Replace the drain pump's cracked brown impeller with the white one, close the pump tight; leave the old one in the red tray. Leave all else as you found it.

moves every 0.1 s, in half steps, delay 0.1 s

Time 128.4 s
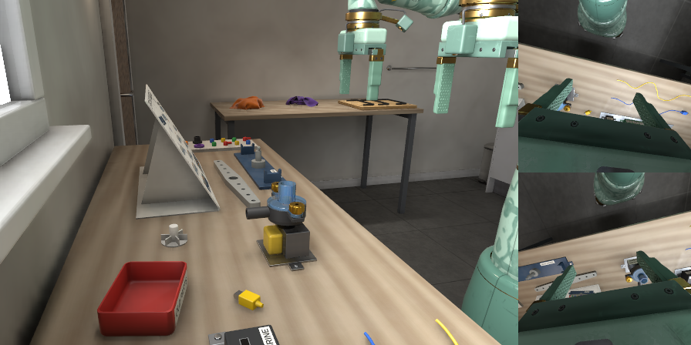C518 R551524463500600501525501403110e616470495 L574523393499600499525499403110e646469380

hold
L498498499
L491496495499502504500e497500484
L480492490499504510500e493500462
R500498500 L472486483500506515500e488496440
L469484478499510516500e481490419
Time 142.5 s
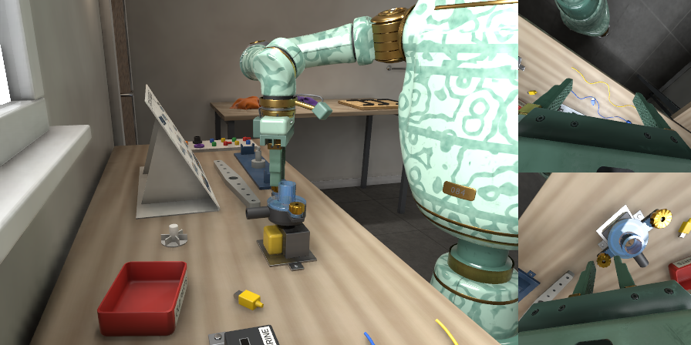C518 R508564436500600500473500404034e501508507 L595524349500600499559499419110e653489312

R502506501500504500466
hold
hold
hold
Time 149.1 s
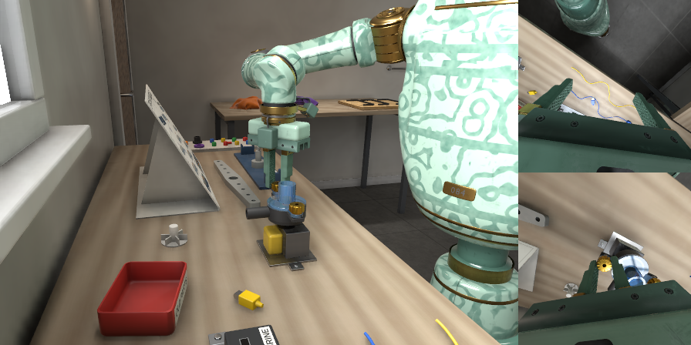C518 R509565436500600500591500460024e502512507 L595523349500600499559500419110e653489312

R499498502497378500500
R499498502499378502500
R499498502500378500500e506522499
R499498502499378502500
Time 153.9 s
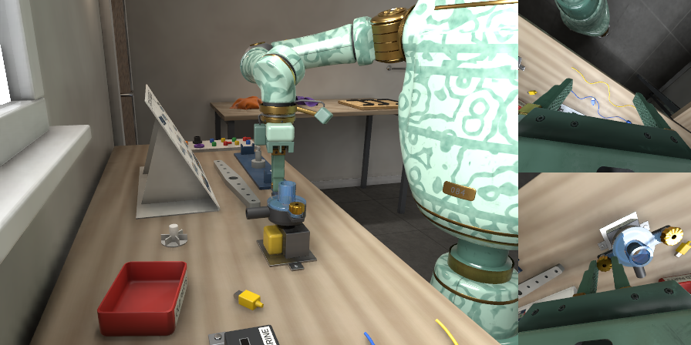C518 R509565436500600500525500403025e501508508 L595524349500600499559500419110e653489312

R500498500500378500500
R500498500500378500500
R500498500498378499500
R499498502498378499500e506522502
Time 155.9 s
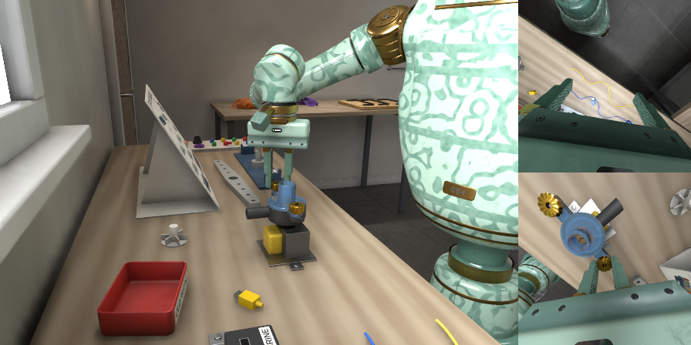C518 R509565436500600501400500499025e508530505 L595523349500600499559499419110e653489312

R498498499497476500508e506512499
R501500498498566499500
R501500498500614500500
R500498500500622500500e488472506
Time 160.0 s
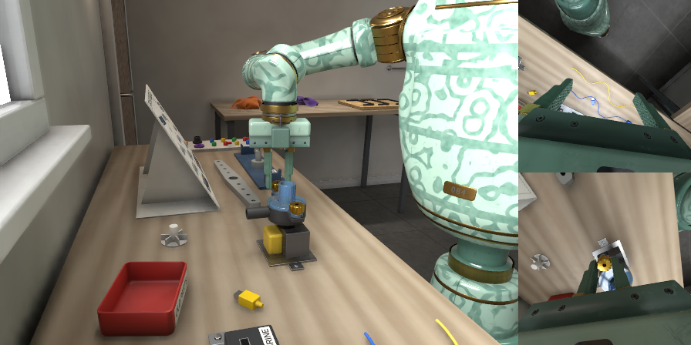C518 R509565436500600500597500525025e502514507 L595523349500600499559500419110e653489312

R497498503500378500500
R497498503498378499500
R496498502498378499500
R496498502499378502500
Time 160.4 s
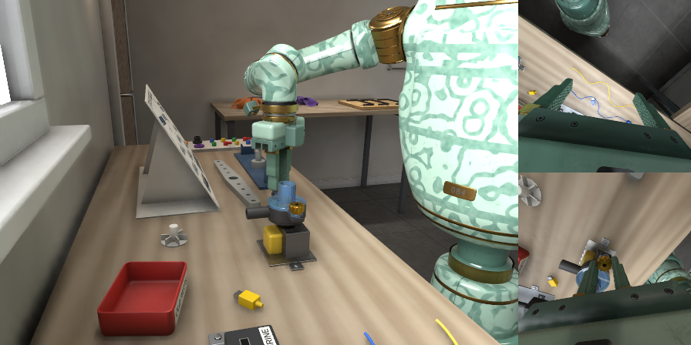C518 R509565436501600500541500591025e504518507 L595523349500600499559500419110e653489312

R496498502499378502500e508524496
R496498499499378502500
R496498499497378503500
R496498499496378502500
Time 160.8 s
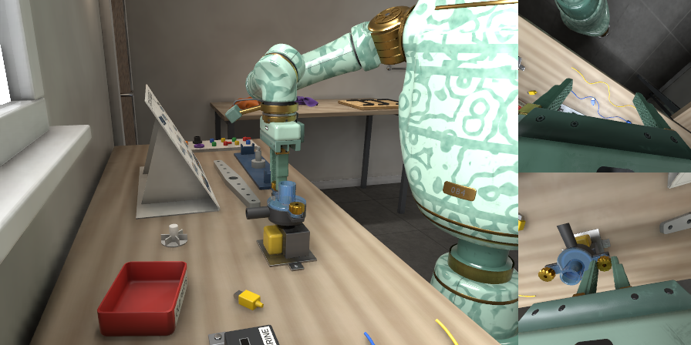C518 R509565436500600501455499589025e505523507 L595523349500600499559500419110e653489312

R496498499497378500500e513528497
R496498499497378500500
R497498497497378500500
R497498497497378500500e515532491
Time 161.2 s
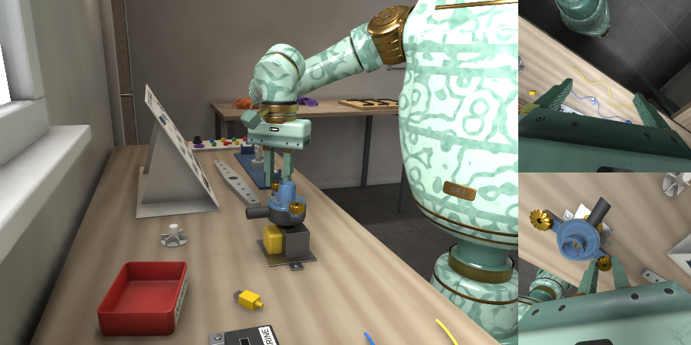C518 R509564436500600501402500521025e508528506 L595523349500600499559500419110e653489312

R497498497497394500510
R500498497497476500507
R501500498498566499500
R500500500500612500500e488474506
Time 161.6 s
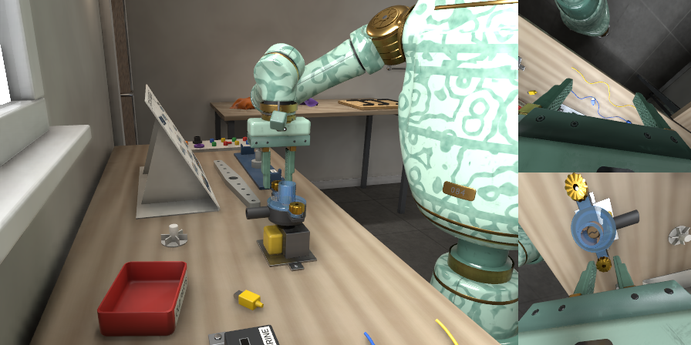C518 R508564436500600500400500501032e508529505 L595524349500600499559500419110e653489312

R500498500500622500500
R502498501500622500500
R502498501500624500500e491476505
R500500500500624500500
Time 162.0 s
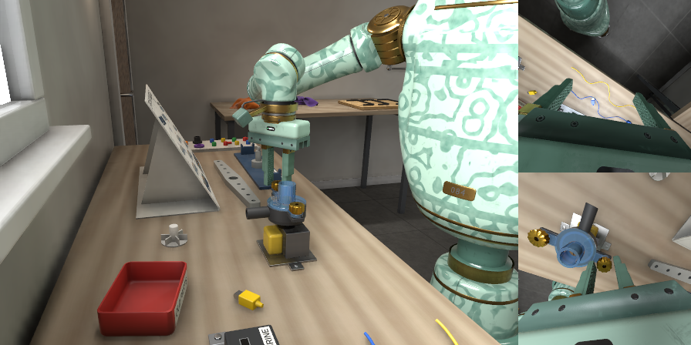C518 R508564436499600500438500578032e506524507 L595524349500600499559499419110e653489312

R500500500501622498500
R500498500501622498500
R502498501500622500500
R502500501500622500500e495484503
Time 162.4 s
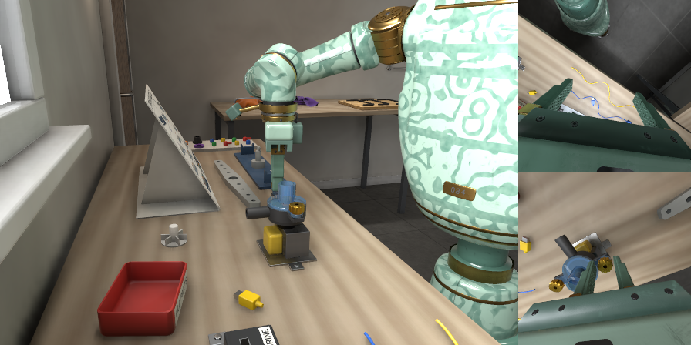C518 R508564436500600500522500597032e504518507 L595524349500600499559499419110e653489312

R502498501500622500500
R500498500500622500500
R500498500500622500500
R500500500500622500500
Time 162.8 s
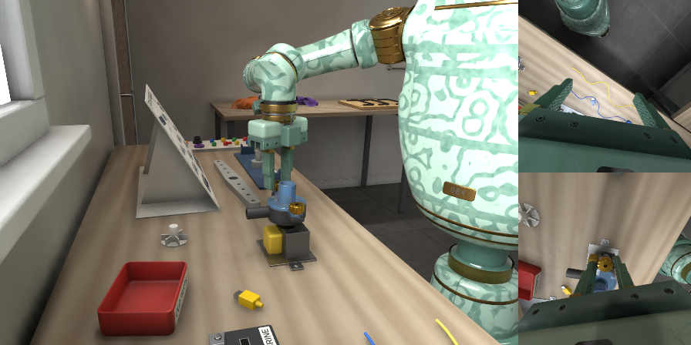C518 R508564436500600500590500544032e503514508 L595524349500600499559499419110e653489312

R500500500500622500500e497488500
R502498501501622498500
R502498501501622498500
R500500500500622500500
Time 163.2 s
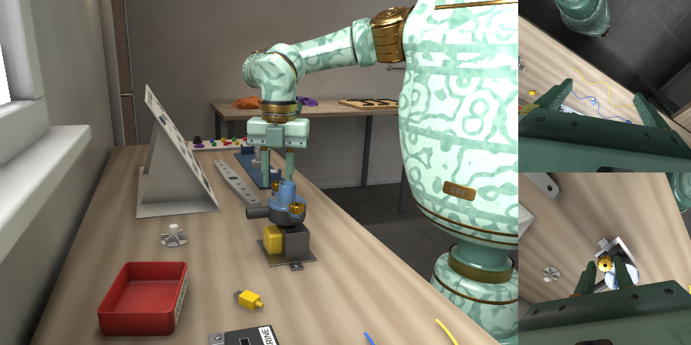C518 R509564436500600500591500458032e502511508 L595524349500600499559499419110e653489312

R500500500500622500500
R502498501500622500500
R502498501500622500500
R500498500500624500500
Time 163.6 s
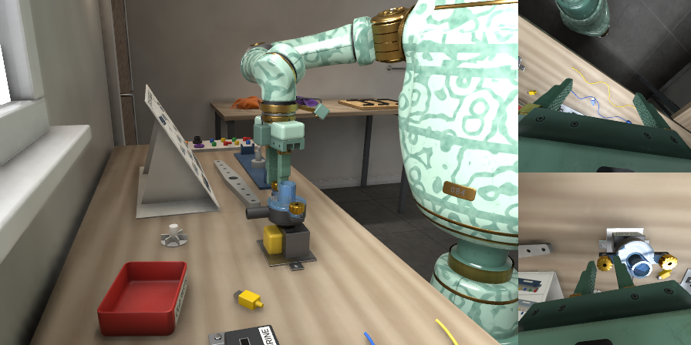C518 R509564436500600500524500403032e501507508 L595524349500600499559499419110e653489312

R500500500500616500500e498492499
R500500500500572500500
R502500501500526500500
R502498501500504500500
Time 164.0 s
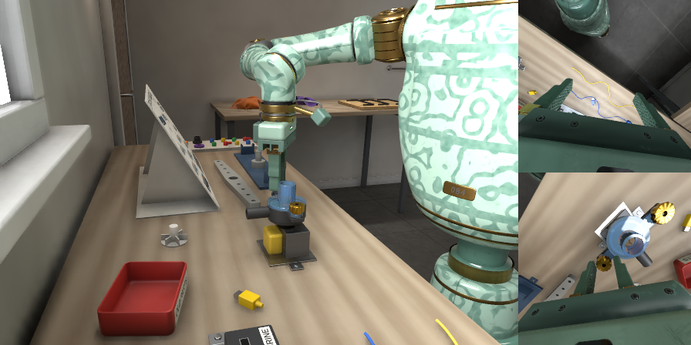C518 R508564436500600500469500405032e501506507 L595524349500600499559499419110e653489312

hold
R500498500500492500468
R500500500500452500500
R500500500500410500500
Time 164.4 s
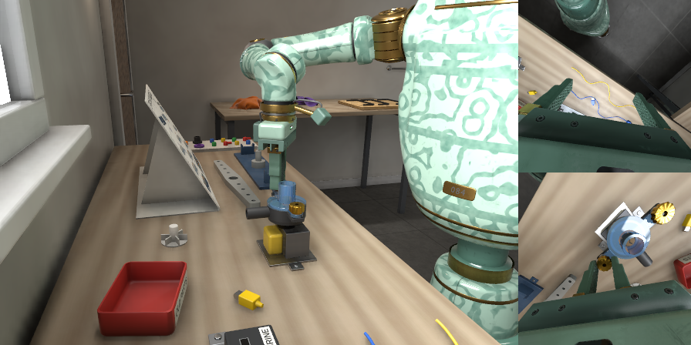C518 R509564436500600500483500402025e501506508 L595523349500600499559499419110e653489312

R500498500500388500500
R500498500498382499500
R500498500498382499500
R500498500500384500500
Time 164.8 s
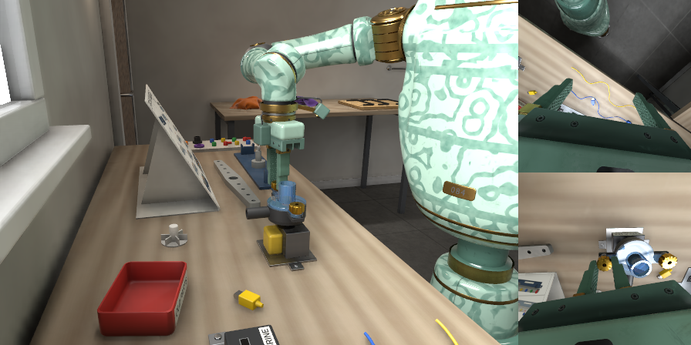C518 R509564436500600500561500421025e501509507 L595524349500600499559500419110e653489312

R500498500499384502500
R499498502497382500500e506522502
R499498502498382499500
R499498502500384500500
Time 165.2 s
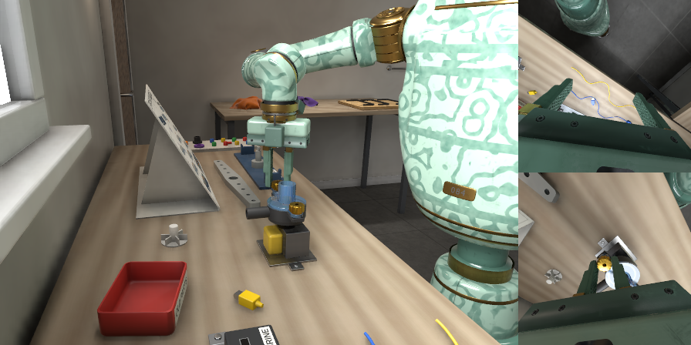C518 R509564436500600500600500494025e502513508 L595524349500600499559500419110e653489312

R499498502500384500500
R499496502500382500500
R499496502500382500500
R497496500498384499500e507522501
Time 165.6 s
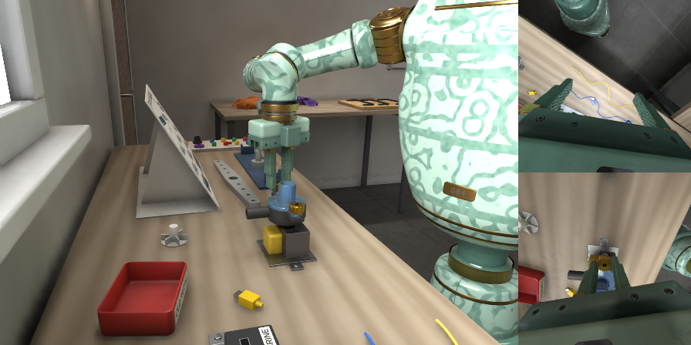C518 R509564436500600500570500572025e503516507 L595524349500600499559500419110e653489312

R497496500497384500500
R497496500499382502500
R497496500499382502500
R497496500499384502500
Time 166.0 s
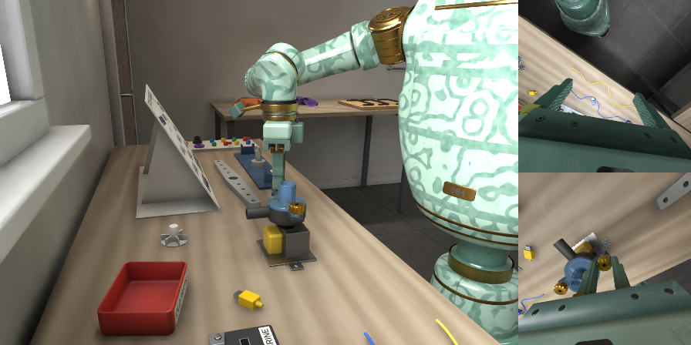C518 R509564436501600500492500600025e504520507 L595524349500600499559500419110e653489312

R496496499499384502500e510524498
R496496499497382500500
R496494499496382502500
R497494497496384502500e511528496
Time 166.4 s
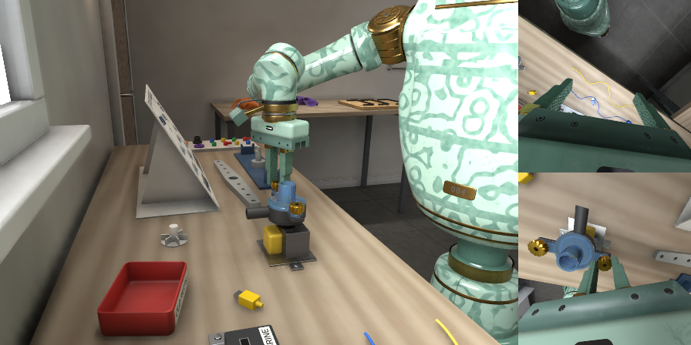C518 R509564436500600501419500559025e506525506 L595524349500600499559500419110e653489312

R497494497497384500500
R497494497497384500500
R497494497497382500500e515530491
R498498499497390500500
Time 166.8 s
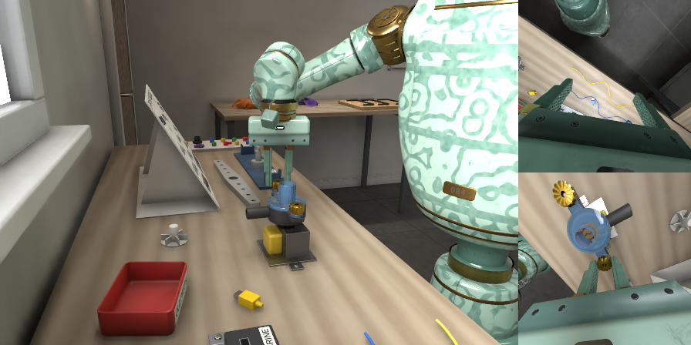C518 R509563436500600500402500479025e509531505 L595523349500600499559499419110e653489312

R500500500499430502500
R501500498500474500500
R501498498500496500500
hold
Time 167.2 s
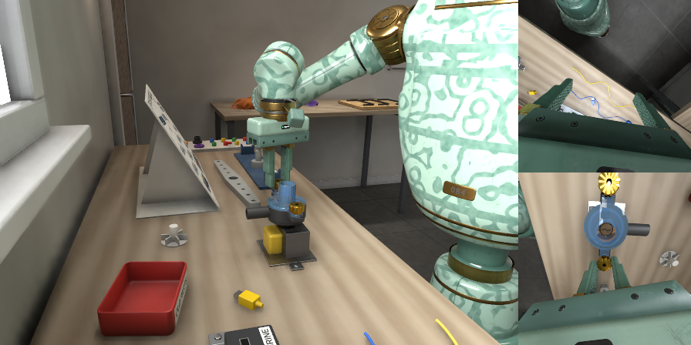C518 R509563436500600500414500449025e510533504 L595524349500600499559499419110e653489312

hold
R500486500
R497476503500504500500
R492478516500526500500
R488490531500552500500
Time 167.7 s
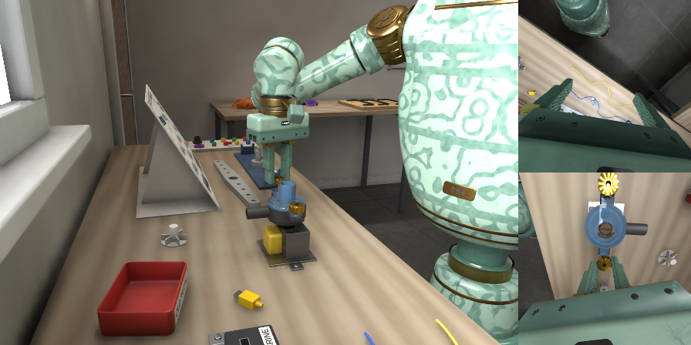C518 R508560437500600500412500452025e508529505 L595524349500600499559500419110e653489312

R482506537500572500500
R482522537500584500500e513498541
R485532534500590500500
R486534533500590500500
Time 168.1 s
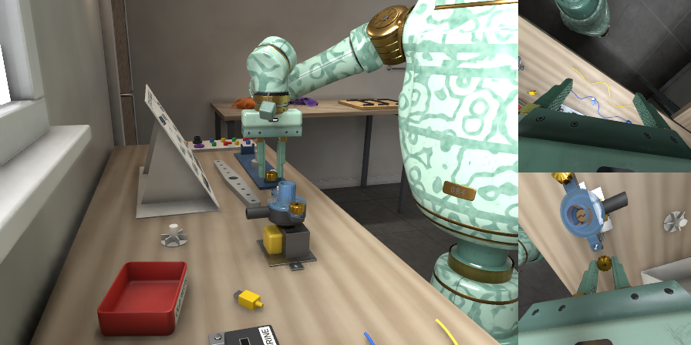C518 R505563444500600500400500505025e510528515 L595524349500600499559500419110e653489312

R485534531500590500500
R485536531500590500500
R486536533500590500500e517500532
R486536530500592500500
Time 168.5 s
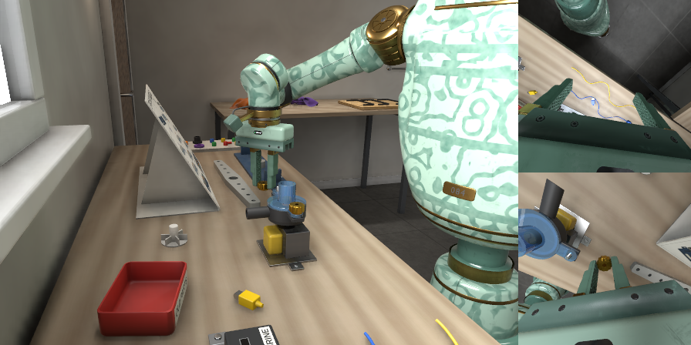C518 R501571451500600500424500565025e514527522 L595523349500600499559500419110e653489312

R487538528501592498500
R488540527501590498500
R490542525502590501500
R489544522502588501500
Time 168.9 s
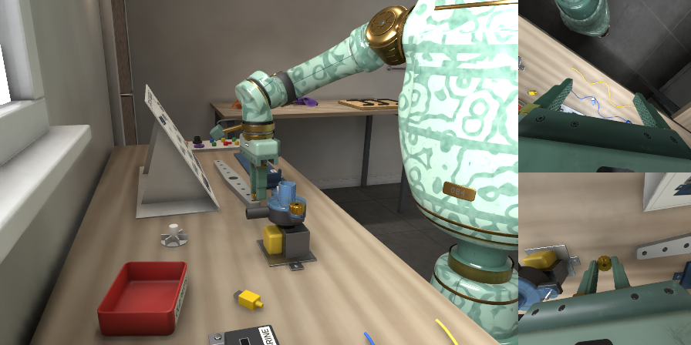C518 R499579456500600500482500598025e516526527 L595524349500600499559500419110e653489312

R493544518500578500500
R496544512500564500500
R498536506500538500500
R500524503e511518499
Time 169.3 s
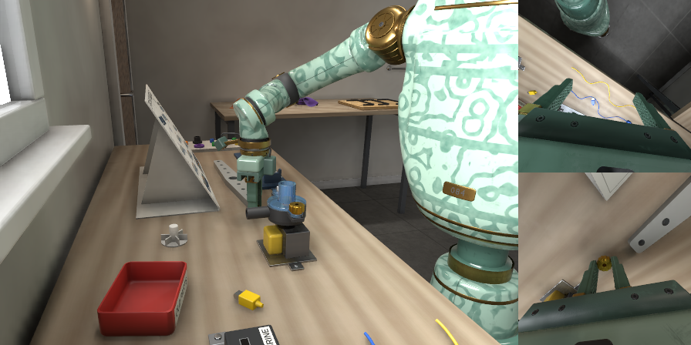C518 R497589460500600500534500594025e518528529 L595523349500600499559499419110e653489312

R500510500e508512499
R502504501
hold
hold
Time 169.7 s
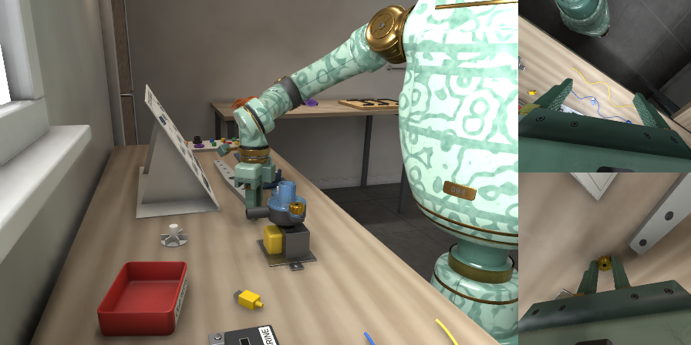C518 R497591460500600500536500593025e519529528 L595524349500600499559500419110e653489312

hold
R500504500500500500511
hold
hold
R502498501
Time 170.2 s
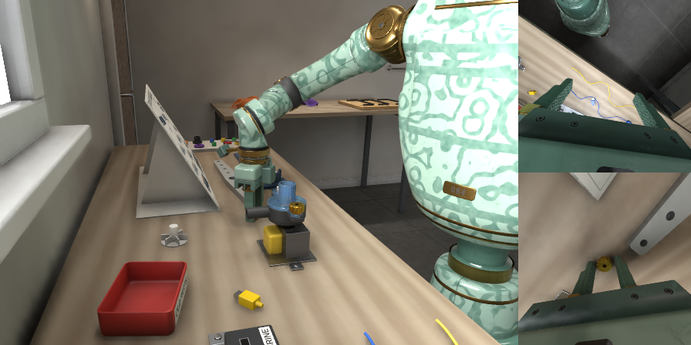C518 R497591460500600500536500593036e519530528 L595524349500600499559499419110e653489312

R502492501
R500468500
R501442498500504500500
R508424494500532500500
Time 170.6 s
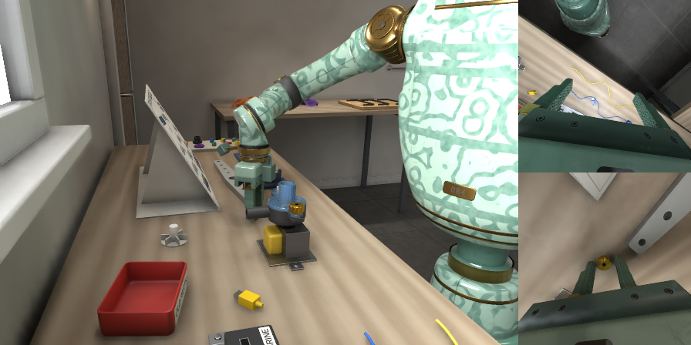C518 R497587460500600500536500593036e518526529 L595523349500600499559499419110e653489312

R519420487500566500500
R536430472501590498500
R551444459501602498500
R556456447501608498500
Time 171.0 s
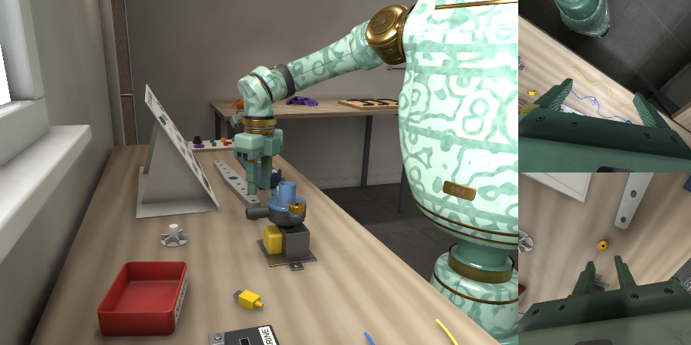C518 R502572456500600500577501564036e513521526 L595523349500600499559499419110e653489312

R555462442501610498500
R549464434501608498500
R541464430501608498500
R532462426498608499500e466482415
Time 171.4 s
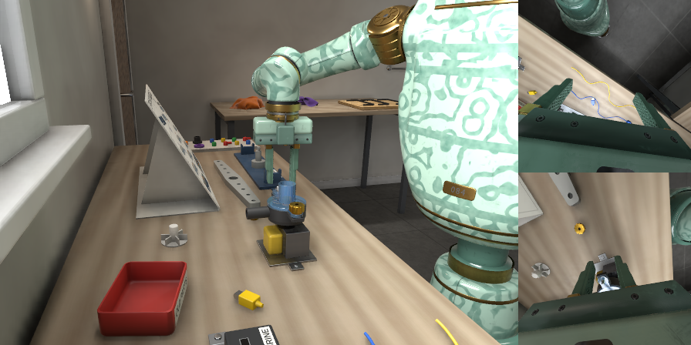C518 R513564443499600500600501491036e505518512 L595523349500600499559499419110e653489312

R526462423498610499500e470474413
R518462421498610499500e473464413
R506464420501608498500e477456414
R496466419500608500500e485456418
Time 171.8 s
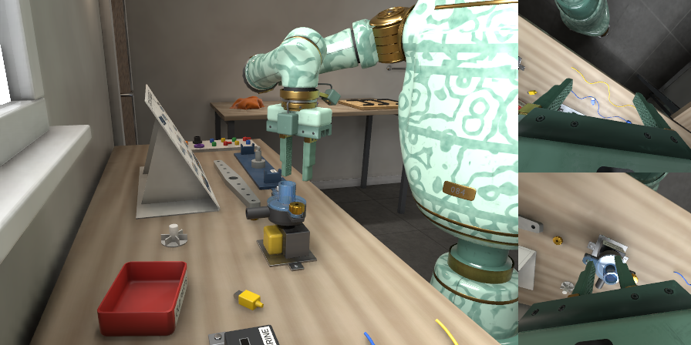C518 R517556426499600500564500423036e499511493 L595524349500600499559499419110e653489312

R490472420500608500500e490458427
R489496434498608499500e497474443
R491520454498602499500e502492460
R493520477499566502500
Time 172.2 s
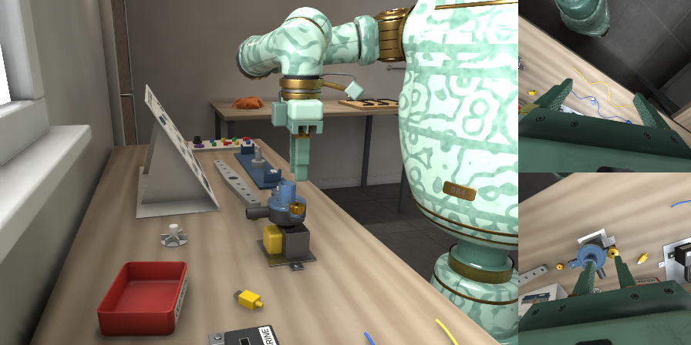C518 R516553411500600501491501400036e498505480 L595524349500600499559499419110e653489312

R498510493
R500502500
R502500501
hold
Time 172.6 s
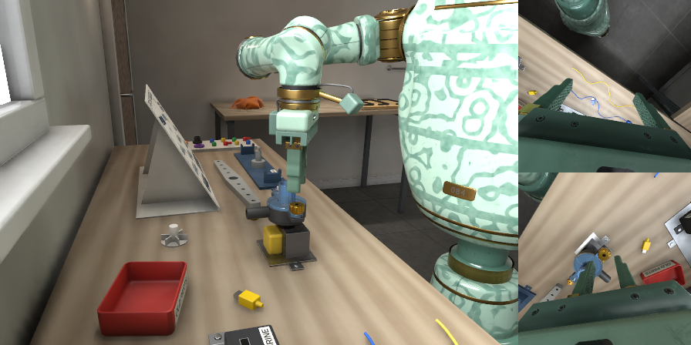C518 R515555409500600500471500404036e498505479 L595523349500600499559499419110e653489312

hold
R502526501498490499500
R502550501498480499500
R502552501500482500500
R502536501500488500500
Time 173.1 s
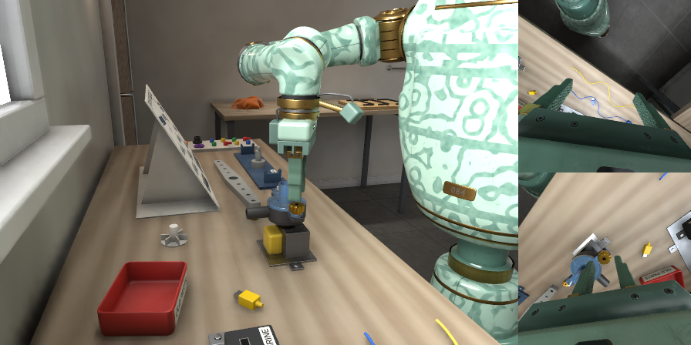C518 R515562409500600500480500402036e499511480 L595524349500600499559500419110e653489312

R503518500
hold
R502500501
R502500501500500500464
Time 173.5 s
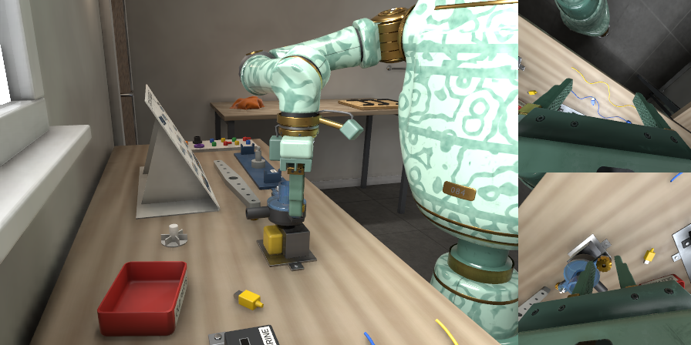C518 R515565409500600500484500401036e500513480 L595523349500600499559500419110e653489312

hold
hold
hold
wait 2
R500498500500450500500
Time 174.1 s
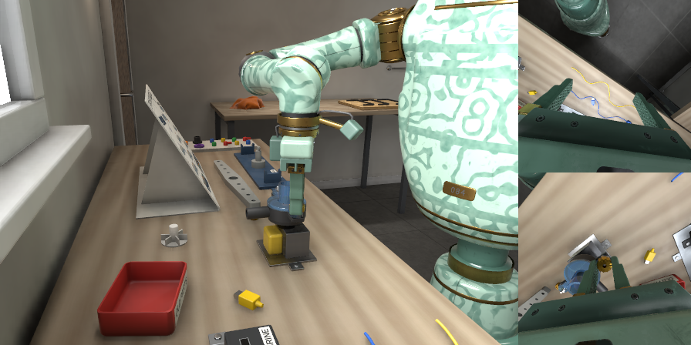C518 R515566409500600500484500401025e500513480 L595524349500600499559499419110e653489312

R500498500499400502500e507524501
R500498500499380502500
R500498500499378502500
R500498500497378500500e510530498
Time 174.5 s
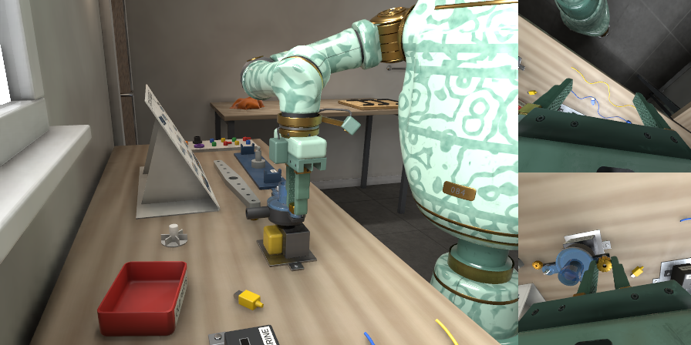C518 R515565409500600500549500413025e501517480 L595524349500600499559500419110e653489312

R500498500498378499500
R500498500498378499500
R500498500497378500500e514530499
R500498500497378500500
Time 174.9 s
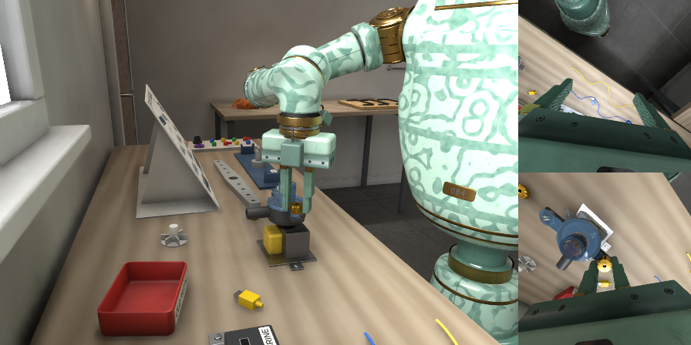C518 R515565409500600500599500484025e503523479 L595523349500600499559500419110e653489312

R500498500497376500500e515532497
R500498500500378500500
R500498500500378500500e516530493
R500498500499378502500
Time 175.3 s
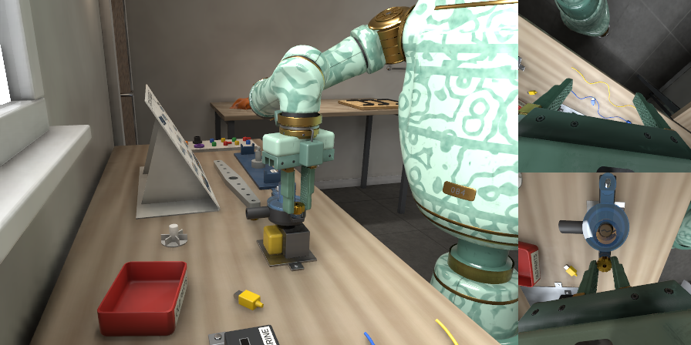C518 R516565409500600500575500567025e507529478 L595524349500600499559500419110e653489312

R500498500497378500500e510516498
R498498499497378500500e500502500
R498498499499378502500e499498502
R498498499499378502500e502502501
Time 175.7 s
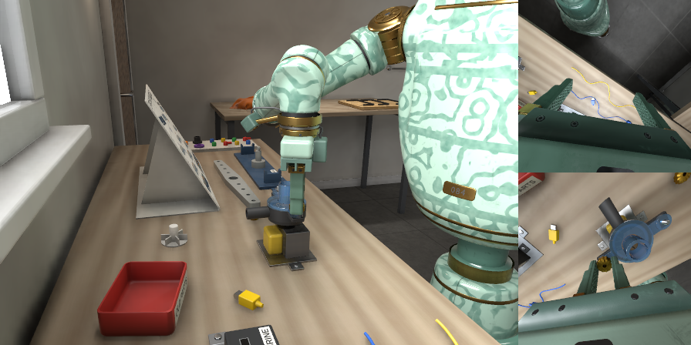C518 R516565409500600500495500600025e508531478 L595523349500600499559499419110e653489312

R498498499497378500500e502502501
R498498499497376500500e497498503
R498498499497376500500e497496503
R498498499497378500500
